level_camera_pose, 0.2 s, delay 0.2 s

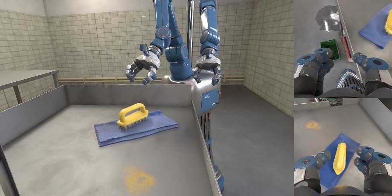R -40 144 679, -51 67 -54, -79 -12 60, 52, tips 0 -38 116, 15 37 118, -15 37 117. L 259 181 756, -22 77 -61, -94 0 34, 42, tips 0 33 116, 15 -32 117, -15 -32 118. Camera 1275, -1 32 95, 100 4 0
R490536420449567446421488560052t500500500i500500500m500500500 L565545439478577439406500534042t500500500i500500500m500500500

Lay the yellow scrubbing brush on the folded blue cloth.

R490534420452568445419490558052t500499500
